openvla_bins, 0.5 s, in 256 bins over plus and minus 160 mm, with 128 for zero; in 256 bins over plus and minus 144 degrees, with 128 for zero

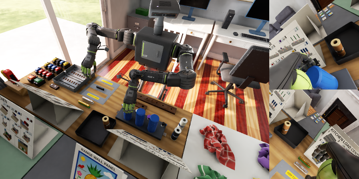R -300 -113 951, -6 68 73, -33 67 -66, 52, tips 15 14 124, 21 81 126, 4 81 125, -12 81 122, -28 83 109. L -47 112 894, -6 69 72, 26 -69 68, 66, tips 15 -6 124, 21 -87 125, 4 -87 125, -13 -88 122, -27 -88 110. Base. Camera 891, 5 -69 -72

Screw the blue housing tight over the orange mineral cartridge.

128 128 128 128 128 128 139 128 128 128 128 128 128 128 128 128 128 128 128 128 128 128 128 129 126 131 89 88 177 128 128 128 128 128 128 128 128 128 128 128 128 128 128 128 128 128 128
